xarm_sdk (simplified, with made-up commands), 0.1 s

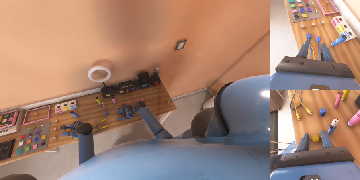R 398 18 827, 14 75 -64, 98 -18 0, 42. L 381 362 895, 36 68 -64, 88 -47 0, 42. Base. Camera 96 -21 1656, 51 -16 -85, -30 -95 0
right.set_servo_cartesian([398.5, 18.4, 827.2, 179.7, -50.0, 80.1])
right.set_gripper_position(384)
left.set_servo_cartesian([381.5, 361.5, 894.8, 179.7, -50.1, 62.1])
left.set_gripper_position(376)
base.move(0.0, 0.0, 0.0)

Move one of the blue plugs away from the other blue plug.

right.set_servo_cartesian([390.5, 13.7, 849.0, 175.1, -49.5, 84.1])
left.set_servo_cartesian([381.9, 367.7, 890.5, 179.7, -50.1, 64.6])
left.set_gripper_position(304)
base.move(-0.2, 0.0, 0.0)
